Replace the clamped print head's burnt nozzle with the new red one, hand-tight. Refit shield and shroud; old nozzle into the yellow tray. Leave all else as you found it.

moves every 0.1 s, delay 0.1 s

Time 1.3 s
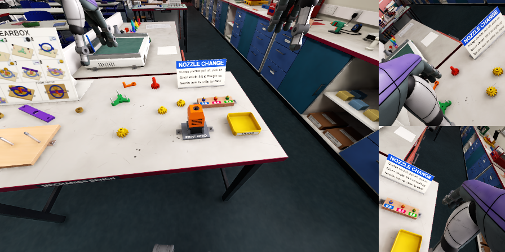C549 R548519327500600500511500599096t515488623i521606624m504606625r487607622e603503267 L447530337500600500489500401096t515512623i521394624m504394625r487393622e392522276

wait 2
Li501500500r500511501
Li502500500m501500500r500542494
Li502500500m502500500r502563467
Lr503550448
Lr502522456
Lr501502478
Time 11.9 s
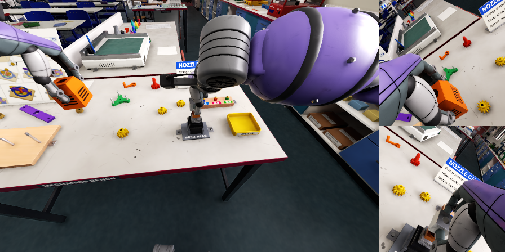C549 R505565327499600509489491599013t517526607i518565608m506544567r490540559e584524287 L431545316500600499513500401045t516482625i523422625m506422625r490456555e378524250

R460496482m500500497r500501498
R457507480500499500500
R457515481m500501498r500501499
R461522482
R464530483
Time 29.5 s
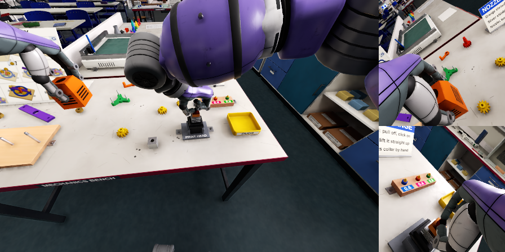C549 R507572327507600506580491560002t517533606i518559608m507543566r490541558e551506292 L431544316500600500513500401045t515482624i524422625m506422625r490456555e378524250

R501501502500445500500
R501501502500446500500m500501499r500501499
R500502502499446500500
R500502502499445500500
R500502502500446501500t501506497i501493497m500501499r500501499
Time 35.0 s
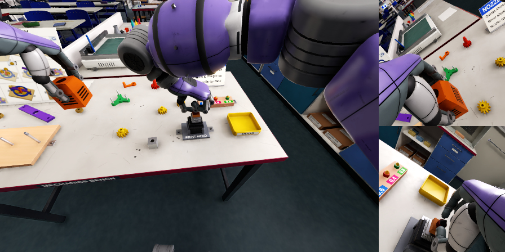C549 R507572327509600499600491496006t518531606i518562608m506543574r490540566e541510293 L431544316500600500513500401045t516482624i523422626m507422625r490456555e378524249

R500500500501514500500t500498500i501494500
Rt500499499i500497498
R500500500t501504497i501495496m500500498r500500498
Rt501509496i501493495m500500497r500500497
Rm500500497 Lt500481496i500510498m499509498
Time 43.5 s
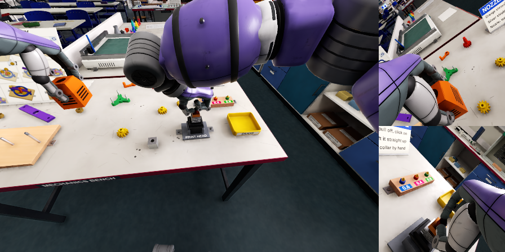C549 R507572327507600505582491556003t518533606i519559608m507544567r490540560e551510293 L431544316500600500513500401045t515482624i523422626m506422625r490456555e378524249

R501499502500444500500 Lt502481497
R501499502500445500500m500500497r500501498
R500499502500446501500
R500499501500446501500
R500499501499447500500t501509495m500501499r500501499
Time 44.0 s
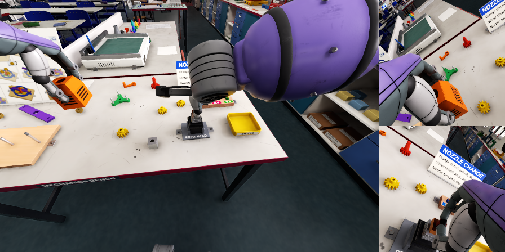C549 R507572328499600509493491599003t518533607i519559609m507544564r490542557e579507286 L431544316500600500513500401045t515482625i523422626m506422625r490456555e378524249

R500498501500454500500e530503482
R500498501500464501500
R500497501500478501500
hold
hold
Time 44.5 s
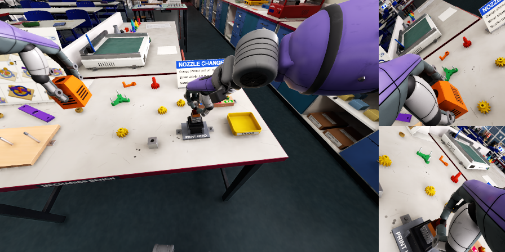C549 R507571328495600507433491574003t518533606i519559609m507545563r490543556e593509278 L431544316500600500513500401045t515482625i523422626m506422625r490456555e378524249

hold
R500500500t500506497i501494496
R500502500500502501500t500501499i500498499
R500502500499513500500t500499500i500501500
R500501500499526500500t500498500i500501500
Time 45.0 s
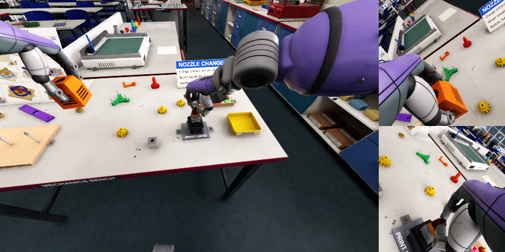C549 R507572328494600507436491577004t518533606i519559609m507545563r490543556e594509278 L431544316500600500513500401045t515482625i523422626m506422625r490456555e378524250

R500500499500539500500t500497500i500502500
R500499499500550500500t500497501i500503500e463491519
R500499499500554499500t500496500i499506499m500499503r500499502
R500499499500556499500t499499500i499504499m500499507r500499505
R500500499500556499500i499502499m500498507r500498506
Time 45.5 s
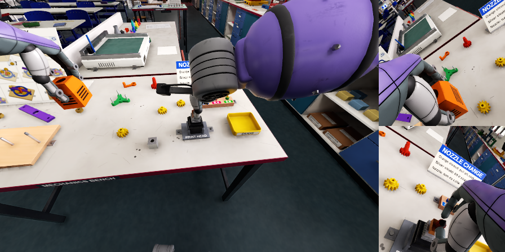C549 R507572328500600508513492599011t518528607i518565608m507544565r490542557e579507286 L431544316500600500513500401045t515482625i523422626m506422625r490456555e378524249

R499500498500556499500m500500506r500498506e444503515
R499501497499555498500i500499500m500500504r500499505e441495508
R499501498499555499500m500500503e447497504
R498500499500556499500e457517506
R499502499500554499500t500503500i500497500m500500501r500500501e463516503
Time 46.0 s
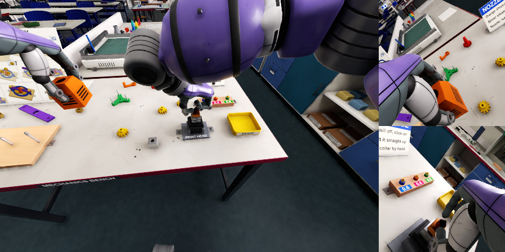C549 R507571327507600503592492537010t517529607i518565608m507543573r490540565e550506292 L431544316500600500513500401045t515482625i523422626m506422625r490456555e378524250

R499503500500544499500t500505500i500495500e469504498
R499501500500532500500i500495500e476500498
R500501500500518500500i500495500
R500501500t500499499i500499499
Rt501502497i501496497m500500499r500500498
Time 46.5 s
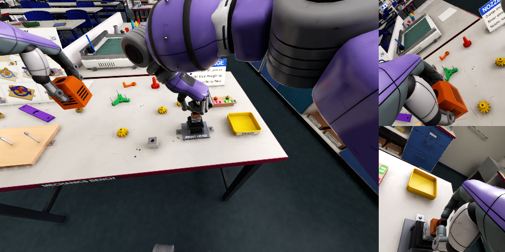C549 R507572327509600498597491477004t517532607i518560608m507543574r490540566e536510292 L431544316500600500513500401045t515482625i523422626m506422625r490456555e378524249

R500501500500497500500t501506496i501493496m500500497r500500497
R501500500500487500500t501508496i501492496r500500497e508498501
R501500500500474500500t501508497i502491497m500500497r500500497e517501503
R502500500500460500500i502491496m500500497r500500497e531505504
R502500501500450501500m500500497r500500497e538500502
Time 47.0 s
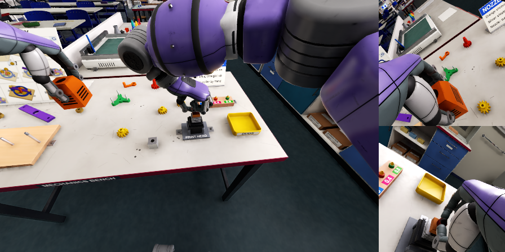C549 R507572327509600500600491504003t518533606i519559608m507543570r490540562e540510293 L431544316500600500513500401045t515482625i523422626m506422625r490456555e378524249

R501500502500446501500t501509496m500500497r500501497
R501499502500446500500
R501499502500445500500m500500497r500501497
R501499502500445500500
R500499502500445500500
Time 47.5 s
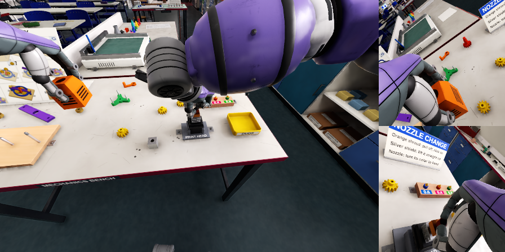C549 R507572328504600507548492587003t517533606i519559608m507543566r490541557e562507291 L431544316500600500513500401045t515482625i523422626m506422625r490456555e378524249

R500499502500446500500m500501498r500501499
R500498502500447500500
R500498501500447500500e543506478
R499498501500456501500
R499498501500466501500
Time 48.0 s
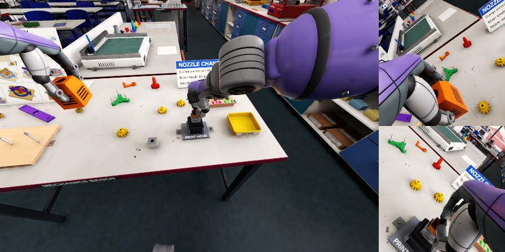C549 R507572328497600508453492588003t518533606i519559608m507544563r490542556e589509281 L431544316500600500513500401045t515482625i523422626m506422625r490456555e378524249

R499497501500480501500
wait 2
R500498500
Rt501507496i501493496r500501500
R500500500t500503499i500497499
R500502500500501500500t500499500i500501500r500499500
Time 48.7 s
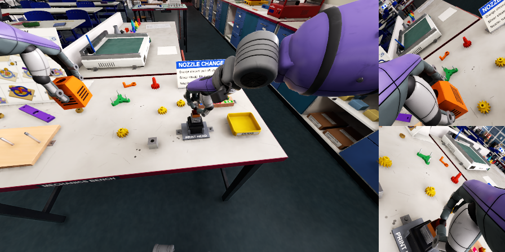C549 R507572328494600507434491574003t518533607i519559608m507544563r490542556e594510278 L431544316500600500513500401045t515482625i523422626m506422625r490456555e378524249

R500502499499511500500r500499500
R500501499499524499500t500498500i500502500
R500500499500539499500t500497500i500502499
R500499499500549500500t500495501i500504499e465491518
R500499499501555500500t500498500i500503500
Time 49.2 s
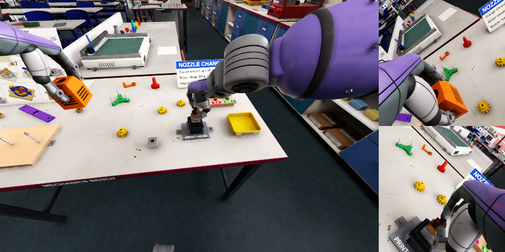C549 R507572328497600507462492592007t518530607i519561608m507544563r490542556e589509281 L431544316500600500513500401045t515482625i523422626m506422625r490456555e378524249

R500500499500556499500i499503500m500499505r500499504
R500500499500556499500t500501499m500500506r500498506e441497519
R500500498500556499500m500500506r500499508
R499500498500556498500m499500506e442497509
R499501498499556499500r500500504e446496504
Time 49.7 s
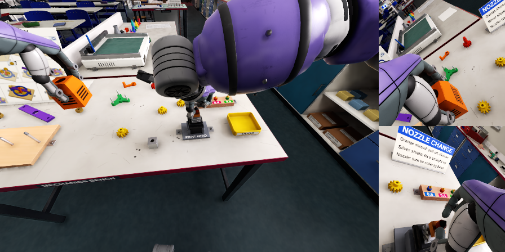C549 R507571328504600507559492580011t518529607i518565608m507544569r490540562e562507291 L431544316500600500513500401045t515482625i523422626m506422625r490456555e378524249

R499500499500556499500m500500503e457513505
R499501499500555499500t500503500i500498500m500500502e462518504
R499503499499544500500t499505500i500495500e470506499
R499502500500534500500e475499497
R499500500500520500500t500503500i501495500
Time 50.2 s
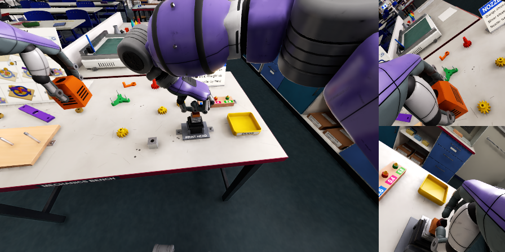C549 R507572327508600499600492495007t518531607i518563608m506543574r490540566e540510292 L431544316500600500513500401045t515482625i523422626m506422625r490456555e378524249

R500500500t500497500i500495500
Rt501499499i500498499
R500500500500498500500t501503497i501496497m500500498r500500498
R500500500500488500500t501508496i501494496m500500497r500500497e508500501
R501500500500475500500i502493496m500500497e516501503
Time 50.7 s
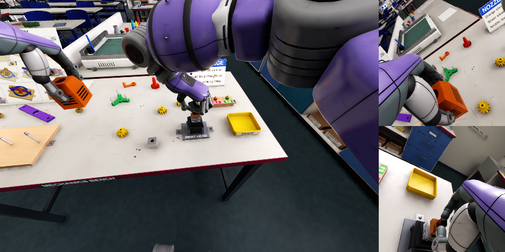C549 R507572327508600498597491478004t518532606i518559607m506543574r490540565e536510292 L431544316500600500513500401045t515482625i523422626m506422625r490456555e378524249

R502500501500461500500t501508497i502491496m500500497r500500497e529505504
R502500501500452500500m500500497r500500497e536501502
R501500502501446500500t501508497m500500497
R501500502500445500500m500500497r500501497
R501499502500445500500
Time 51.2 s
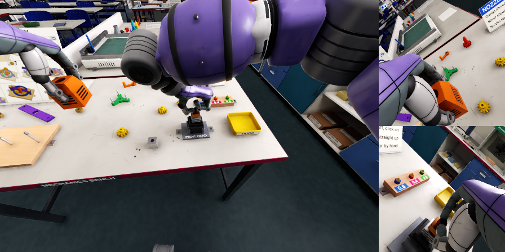C549 R507572327507600505586491550003t517533606i519559608m506544569r490540561e551509293 L431544316500600500513500401045t515482625i523422626m506422625r490456555e378524250

R501499502500445500500i501491495m500500497r500501497
R500499502500446500500
R500499502500446500500m500500497r500501498
R500499502499446500500
R499499501499447500500e545506478 Lt501481496i500509499
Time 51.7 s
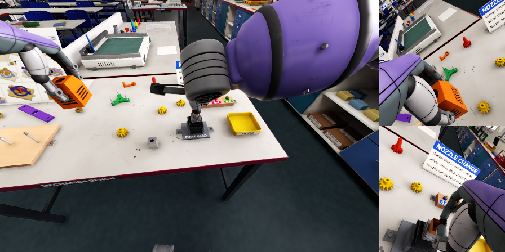C549 R507572328500600509502491600003t517533606i519559608m506544565r490542557e579506286 L431544316500600500513500401045t515482625i523422626m506422625r490456555e378524249

R499498501500455501500m500501499r500501499
R499498501500465501500
R499497501500479501500
R499497500500492501500
R500498500
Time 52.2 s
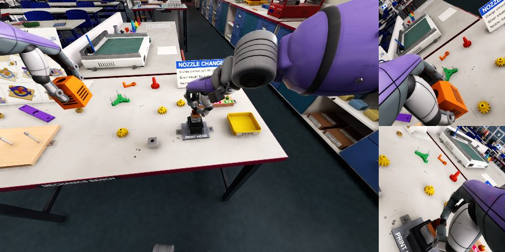C549 R507572328494600506434492575003t518533607i519559608m506545563r490543556e593509278 L431544316500600500513500401045t515482625i524422626m506422625r490456555e378524249

Rt501510495i501490495
Rt501509496i501491496
R500500500t500504498i500496498
R500502500500501500500t500500499i501501500
R500502499500511499500t500499500
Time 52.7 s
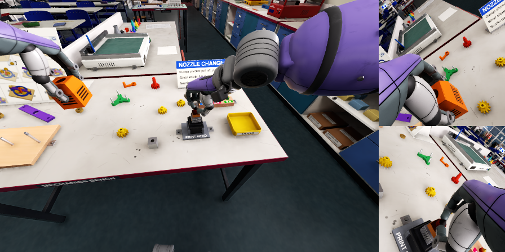C549 R507572328494600506433491574003t518533607i518558608m506545563r490543555e594510278 L431544316500600500513500401045t515482625i524422626m506422625r490456555e378524249

R500501499500523499500t500498500i500502500
R500500499500537500500t500497500i500502499
R500500499500549500500t501495501i500504499e466491518
R500499499500554500500t500497500
R500499499500555499500t500499500i499503500m500499505r500498504
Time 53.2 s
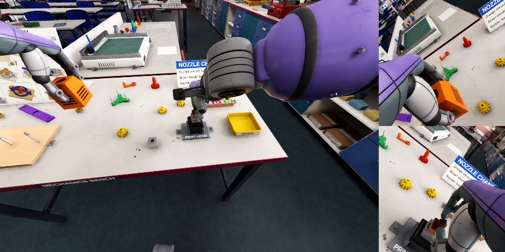C549 R507572328498600508489492599010t518528607i519563608m506545563r490543555e585508283 L431544316500600500513500401045t515482625i524422626m506422625r490456555e378524249

R500500499500555499500t500501499m500499506r500497506e442497519
R500500498500556499500m500500507r500498508
R499500498500555499500m500500506e444497509
R499501498499555499500t500501500m500500505r500500504e446495504
R498500499499555499500e456515506
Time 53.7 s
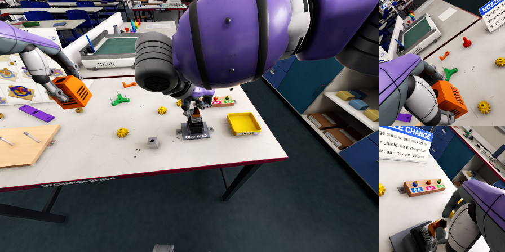C549 R507571327506600505580492560010t518529606i518565608m506544572r490540564e557506291 L431544316500600500513500401045t515482625i524422626m506422625r490456555e378524249

R499501499500555499500t500502500i500498500m500500502r500500502e462520505
R500503499499547499500t500505500i500495500e467506499
R499502499500536500500e473498497
R499501500500520500500i501495500
R500500500500507500500t500497500i501495500
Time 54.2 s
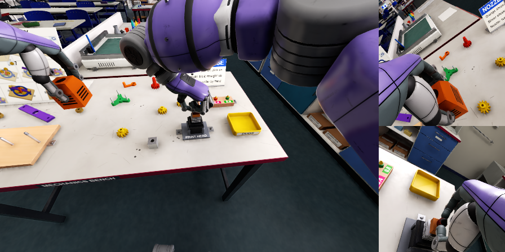C549 R507572327508600498598491480004t518533607i518561608m506543574r490540566e537510292 L431544316500600500513500401045t515482625i524422626m506422625r490456555e378524250

Rt500500498i500497498r500500499
Rt501505497i501495497m500500497r500500497
R500501500500490500500t501509495i501493495e505499501
R501501500500477500500t501508497m500500497r500500497e516500502 Lt502481496
R502500500500462500500t501509497i502491496m500500497r500500497e528504504
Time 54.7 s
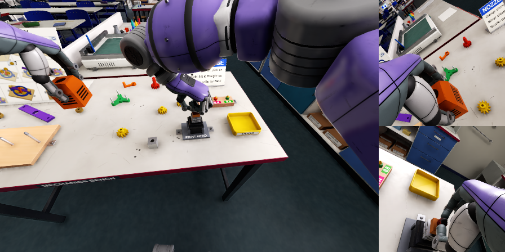C549 R507572327509600499599491488003t518533605i518559607m506543572r490540564e537510292 L431544316500600500513500401045t515482625i524422626m506422625r490456555e378524249

R502500501500451500500m500500497e536503503
R501500502500446500500m500500497r500500497
R501500502500444500500m500500497
R501499502500445500500m500500497r500501497
R501499502500445500500
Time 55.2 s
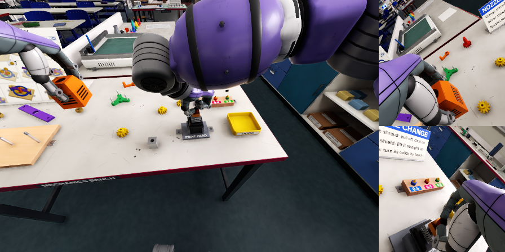C549 R507572327506600506569491572003t518533606i519559608m506544567r490541559e556508292 L431544316500600500513500401045t516482625i524422626m506422625r490456555e378524250

R500499502500445500500m500500497r500501498
R500499502500446500500
R500499502500446501500m500501498r500501498
R500499501499448500500
R499498501500454500500e531503482
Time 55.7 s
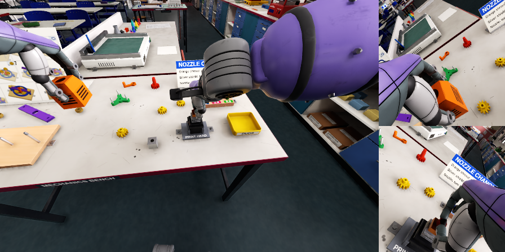C549 R507572328498600508473492596003t518533606i519559608m506544563r490542556e584508283 L431544316500600500513500401045t516482625i524422626m506422625r490456555e378524249

R499498501500463501500
R499497501500478501500
R499497500500491501500
hold
Rt501510495i501490494r500501500
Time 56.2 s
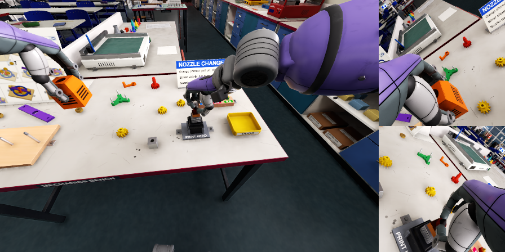C549 R507571328494600506433491574003t518533607i519559608m506544563r490542556e594509278 L431544316500600500513500401045t516482625i524422626m506422625r490456555e378524249

R500498500i501491495
R500500500t500504498i500496498
R500502500t500499500i501500500r500499500
R500502499500509499500i500501500
R500501499500522499500t500498500i500502500
R500500499499536500500t500497500i500502499
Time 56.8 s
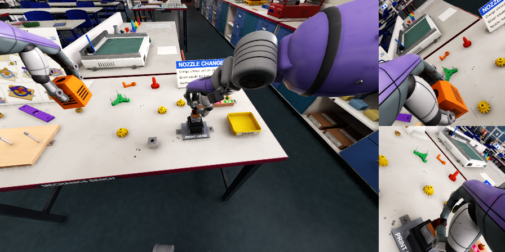C549 R507572328495600507441491580005t518532607i519560609m506544563r490542556e593509278 L431544316500600500513500401045t516482625i524422626m506422625r490456555e378524249

R500500499500547500500t500496500i500504499e468491517
R500499499500554500500
R500499499500556499500t500499500i499503500m500499505r500499504
R500500499500555499500t500501500m500498507r500499505
R500500499500556499500m500499507r500500507
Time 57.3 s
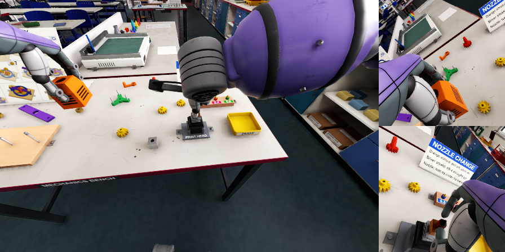C549 R507571328501600508527492596011t518528607i519565608m506544566r490542558e575506287 L431544316500600500513500401045t516482625i524422626m506422625r490456555e378524250

R499501498500556499500i499500500m500500506r500499506e442497510
R499501498499555498500m500501504r500499505e444493504
R499500499500556499500e455510505
R499501499500554499500t500501500i500499500m500500502e463520505
R499503499499547499500t500505500i501495500m500500501e466509500
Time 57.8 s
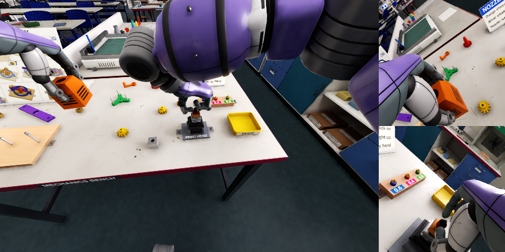C549 R507571327508600502597492524010t518529607i518565608m506543573r490540566e548508293 L431544316500600500513500401045t516482625i524422626m506422625r490456555e378524250

R499502499500537500500e472498497
R499500500501522500500i500495500
R500500500500509500500t499497499i500495500
Rt500500498i500497498
R500501500500499500500t501505497i501495497m500500497r500500498
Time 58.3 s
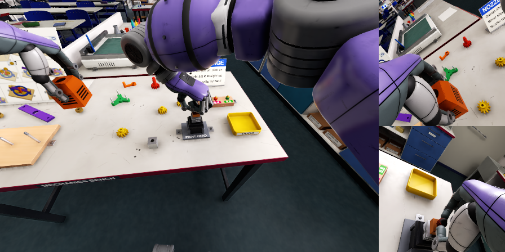C549 R507572327509600498597491477005t517531607i518559608m506543574r490540566e536510292 L431544316500600500513500401045t516482625i524422626m506422625r490456555e378524249

R500500500500490500500t501509496i502493495r500500497
R500500500500478500500m500500497e516501502
R501500501500464500500t500509497i501491496m500500497r500500497e526507505
R502500501500452500500m500500497r500500497e537503503
R502499501500447500500m500500497
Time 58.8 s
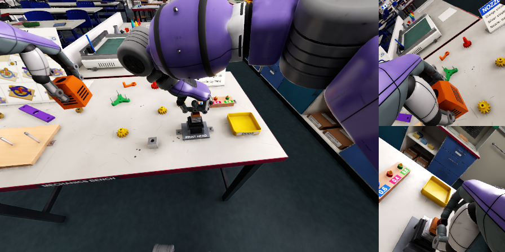C549 R507572327509600501598491517003t517533606i518559608m506543570r490540562e542511293 L431544316500600500513500401045t516482625i524422626m506422625r490456555e378524249

R501500501500446500500t501509496i502491495m500500497r500501497
R501499501500446500500
R501499501500445500500m500500497r500501497
R501499501499444500500
R500499501499445500500
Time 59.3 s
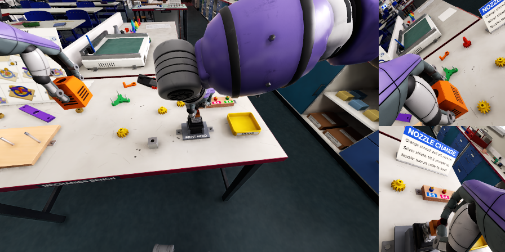C549 R507572328503600508535491593003t517533606i519559608m507543565r490542557e566506290 L431544316500600500513500401045t516482625i524422626m506422625r490456555e378524249

R500499501500446501500m500501498r500501499
R500500501499447501500
R500499502499453501500e534505481
R500499502500463501500
R500498502500476501500
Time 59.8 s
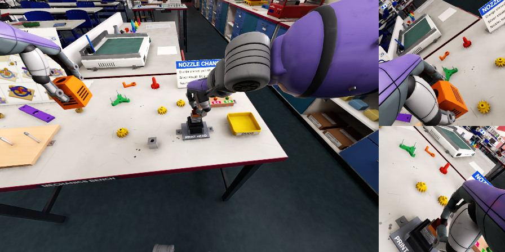C549 R507571328496600507445492583003t517533606i519559608m507544563r490543556e591509280 L431544316500600500513500401045t516482625i524422626m506422625r490456555e378524249

hold
hold
hold
R500500500500500500500
R500496500
R501493500500501500500
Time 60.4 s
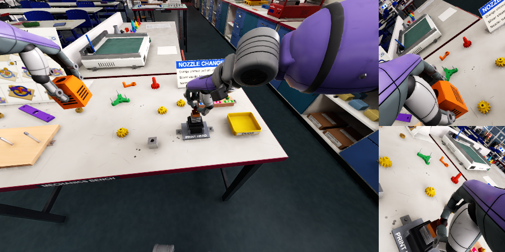C549 R507571328494600506433492574003t517533606i519559608m507544563r490543556e593509278 L431544316500600500513500401045t516482625i524422626m506422625r490456555e378524249

R507492501500504500500
R515494502500508500500
R522496503500513500500
R526499503500517500500
R528501504500518500500e511499490
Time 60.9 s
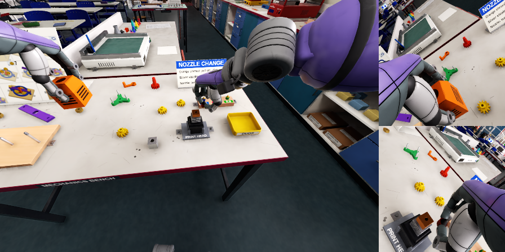C549 R514567329495600507445491583003t517533606i519559608m507544563r490543556e597508275 L431544316500600500513500401045t516482625i524422626m506422625r490456555e378524249

R529502504500519500500e510498490
R530502504500519500500
R530504504500519500500
R529505504500519500500
R529507504500519499500
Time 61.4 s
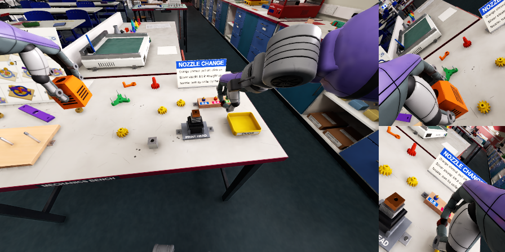C549 R530569332497600509478491597003t517533606i519559608m507544563r490543556e603508270 L431544316500600500513500401045t516482625i524422626m506422625r490456555e378524249

R527508504500518499500
R527510504500518500500
R527513504500519500500e502504499
R526516504500519499500
R522518503500518499500t502509495i501492496m500501500r500501499
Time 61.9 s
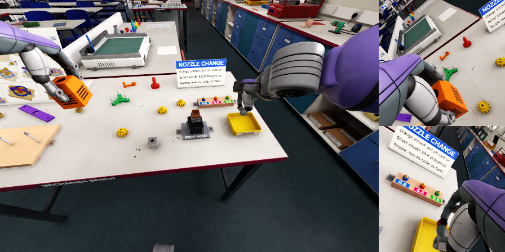C549 R545575334501600509513491599003t517533606i519559608m507544563r490543556e606511268 L431544316500600500513500401045t516482625i524422626m506422625r490456555e378524249

R518520502500518500500
R512519502500519500500
R507518501500518499500
R503514500500515499500
R501510500500511500500
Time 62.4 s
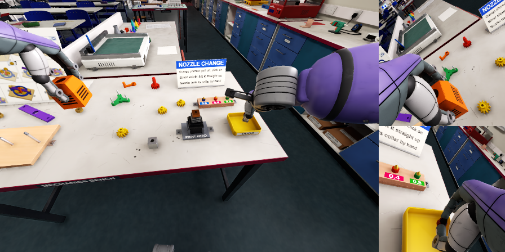C549 R553585335504600508545491589003t518533606i518559608m506545563r490544555e603516272 L431544316500600500513500401045t516482625i524422626m506422625r490456555e378524249

R500505500
hold
hold
R499506498
R499513497 Lt500481495m500508498
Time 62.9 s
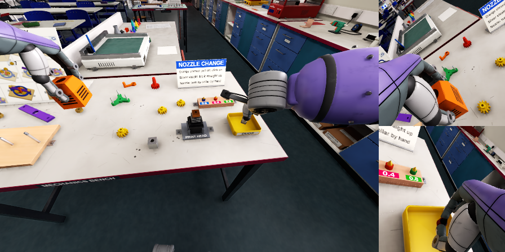C549 R553587335504600508551491585003t518533606i518559608m506545563r490544555e601517274 L431544316500600500513500401045t516482625i524422626m506422625r490456555e378524249

R499517498
R500516499t500507496i501494497e496505504
R500510500t500502499i500498499
Rt500499500i500501500
Rt500498500i500501500
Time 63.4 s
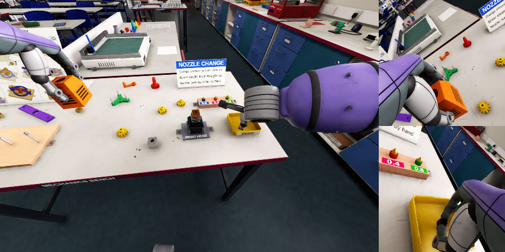C549 R553594334504600508551491585004t518533606i518559608m507545563r490544555e600520276 L431544316500600500513500401045t515481624i524422626m506421625r490456555e378524249

Rt500497500i500501500
Rt500497500i500502499
Rt500497500i499503500 Lt502481496i499510498
Rt500499500i499504500m500499503r500499503
R500496500m500499506r500497506
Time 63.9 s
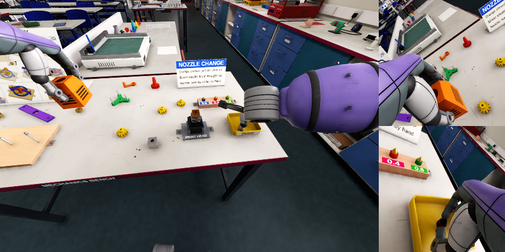C549 R552594334504600508551491585010t518529606i518563608m506545563r490544555e600520276 L431544316500600500513500401045t515481624i524422625m506422625r490456555e378524249

R500484500i500501500r500497506
R499475501t499498500i499503500m500500506r500498506
R496475506500496500500i500503500m500499505r500500505
R492482513500491500500m500499505
R487488521499487500500t500499500r500500502
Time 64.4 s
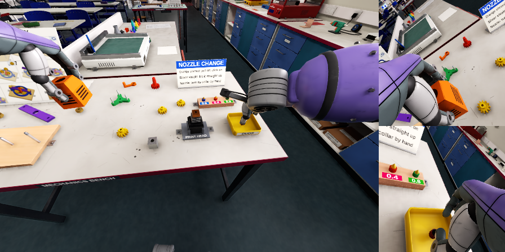C549 R551584336504600508548491588013t517527606i517567608m506544572r490540565e601516274 L431544316500600500513500401045t515481624i524422625m506422625r490456555e378524250

R483490527500484500500
R482493529500483500500
R482495530500482500500
R482497530501482500500 Lt503481496i498510499m500509498
R482499530501482500500
